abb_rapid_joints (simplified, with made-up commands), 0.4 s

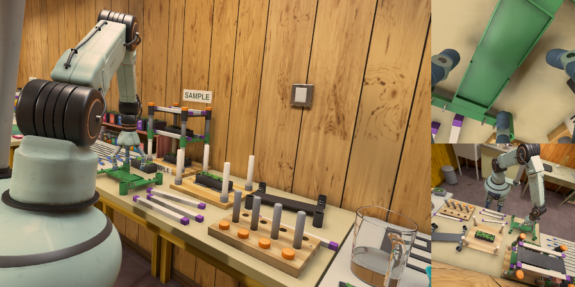R joints -44 43 90 -8 41 50, 380 390 67, 0 0 -100, 100 0 0, 103, tips 0 -60 146, 51 30 146, -52 30 147. Torso joints 271. Base. Camera -255 -554 401, 78 60 -19, 62 -78 8
MoveAbsJ [-43.8,42.9,89.9,-8.1,41.4,49.7], v10, fine, tool0;
g_MoveTo 103.0;
Set_thumb [0.0,-59.6,146.3];
Set_index [51.5,29.6,146.4];
Set_middle [-51.7,29.6,146.7];
Set_torso [270.5];
Set_base [0.0,0.0,0.0];

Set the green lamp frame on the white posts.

MoveAbsJ [-43.4,46.2,89.7,-8.5,38.2,50.1], v100, fine, tool0;
g_MoveTo 103.4;
Set_thumb [0.0,-59.8,146.3];
Set_index [51.8,29.7,146.4];
Set_middle [-51.8,29.2,146.2];
Set_base [-0.1,0.0,0.0];
